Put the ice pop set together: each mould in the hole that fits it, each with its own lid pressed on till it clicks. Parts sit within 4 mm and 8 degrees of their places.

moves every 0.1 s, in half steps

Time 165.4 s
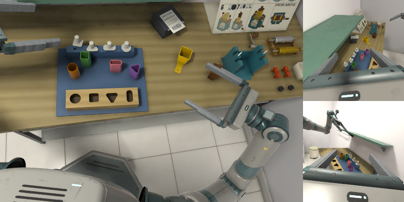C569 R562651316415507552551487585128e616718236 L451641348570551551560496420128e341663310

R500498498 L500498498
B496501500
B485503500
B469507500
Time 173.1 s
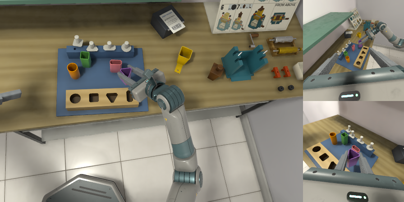C569 R506701344447558561575500566039e572715244 L433641310570551550560496420128e323663272

R431504407500518500500
R445514424
R462520446
R480518468500502502500
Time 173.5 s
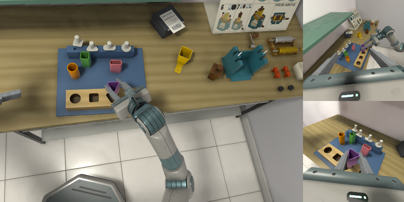C569 R496702331452558566581499559039e566722239 L433641310570551550560496420128e323663272

hold
hold
R502498498500500500500
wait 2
R502502500
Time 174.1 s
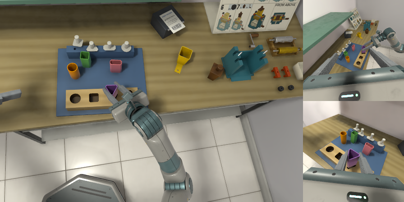C569 R495704329452558566581500559039e565724237 L433641310570551550560496420128e323663272

R502508500
R502516500
R502524498
R502530498
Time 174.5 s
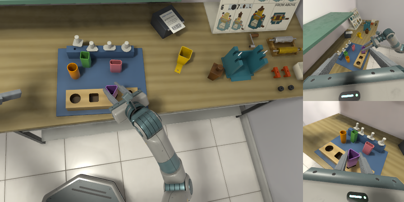C569 R495706330452558566581500559039e565724236 L433641310570551550560496420128e323663272

R502536496
R502538498
R502538498
R502530498
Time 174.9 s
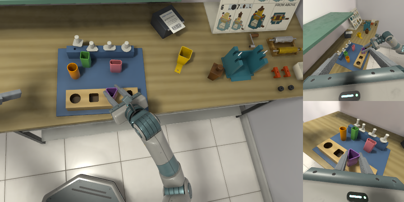C569 R495713330452558566581500559039e565727231 L433641310570551550560496420128e323663272

R502522498
hold
hold
hold
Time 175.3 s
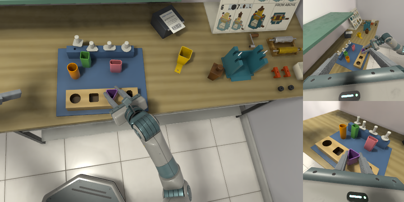C569 R495716330452558566581500559039e565728230 L433641310570551550560496420128e323663272

hold
R502498498500500500518
hold
hold
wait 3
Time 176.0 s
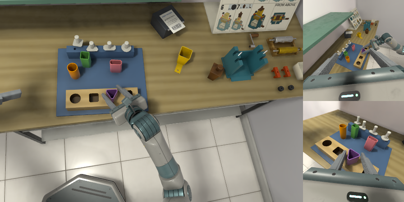C569 R495716330452558566581500559057e565728230 L433641310570551550560496420128e323663272

R502470496
R499440494
R482412504500494500500
R460404517500488498500
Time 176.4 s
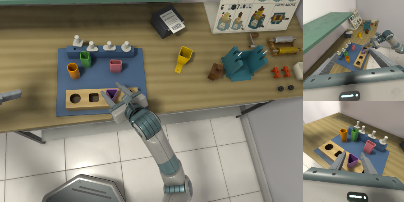C569 R494709329452558565580500559057e565725234 L433641310570551550560496420128e323663272

R428420537498478496500e460440603
R403446551498470496497e443440603
R388474561496464496500e432446594
R383492564498462496500e429448585
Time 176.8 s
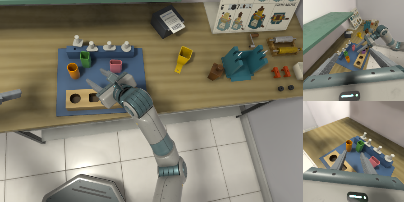C569 R478698339442561555569500573054e558715251 L433641310570551550560496420128e323663272

R385510564498462496500e426452573
R392526559498466496500
R415540546498474498500
R441544531
